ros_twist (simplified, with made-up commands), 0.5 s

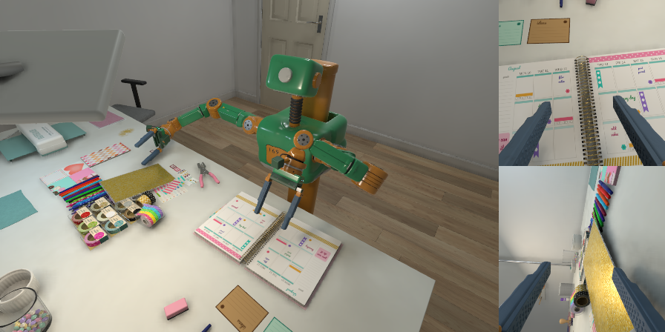R 450 -446 803, 94 31 -11, -9 -6 -99, 80. L 413 167 833, 57 1 -82, 4 -100 2, 80. Camera 846 465 1375, -62 -54 -58, -65 76 0

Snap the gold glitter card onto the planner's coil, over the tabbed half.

right_twist: {linear: {x: -0.082, y: 0.044, z: -0.026}, angular: {x: -0.06, y: -0.02, z: 0.20}}
right_gripper: {position: 0.080}
left_twist: {linear: {x: 0.001, y: 0.001, z: -0.001}, angular: {x: 0.00, y: 0.00, z: 0.00}}
left_gripper: {position: 0.080}
